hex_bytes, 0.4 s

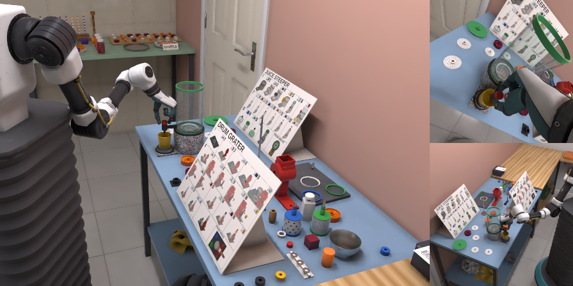R -174 685 1537, -9 100 -3, 93 9 36, 14, tips 16 27 124, 15 66 125, 7 44 67, -10 42 59, -22 41 54. Base. Camera 822, 2 45 89, 100 -4 0

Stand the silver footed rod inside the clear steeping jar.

8067CA7087A17EE802D3B8008008008008008008017F38418017E58397FE800828800800800
